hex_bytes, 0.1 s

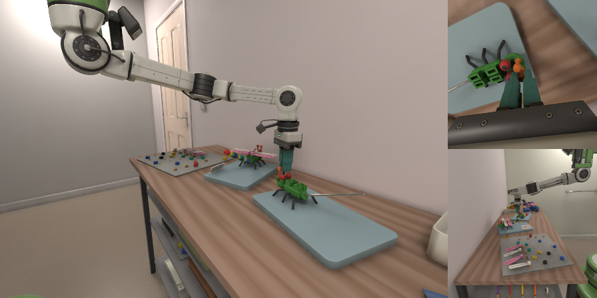R 203 218 649, 0 100 0, -20 0 98, 10. Base. Camera 325, 0 23 97, 100 1 0

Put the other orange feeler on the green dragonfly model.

800800800800800800BAE800800800
